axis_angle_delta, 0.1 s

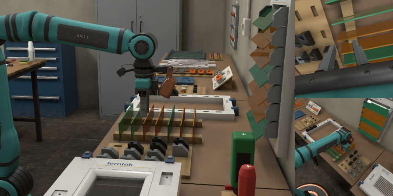R 564 -158 115, 1 1 -100, 30 95 1, 38. Base. Camera 393 -1343 483, 14 96 -26, 99 -15 -1

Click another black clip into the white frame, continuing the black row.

position: -2.6 -6.2 0.0; rotation: -0.94 0.32 0.08 0.5
base: 0.0 0.0 0.0
